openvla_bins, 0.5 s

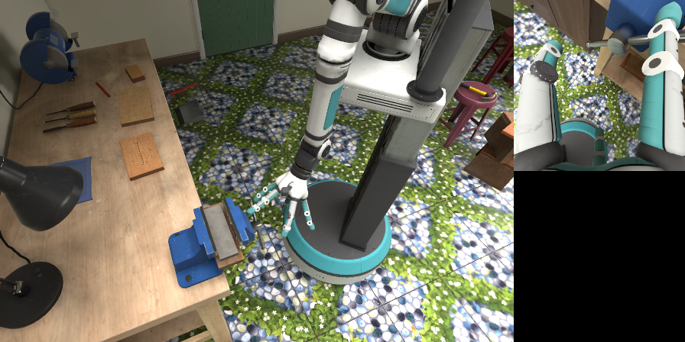R 62 138 928, -41 85 33, -19 -44 88, 158, tips 0 -90 147, 107 -47 130, 53 72 147, -53 73 147, -111 -36 131. Camera 1699, 0 -63 -77

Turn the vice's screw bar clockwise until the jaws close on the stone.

131 191 168 128 128 128 255 128 128 128 135 131 121 128 128 128 128 128 128 128 128 128
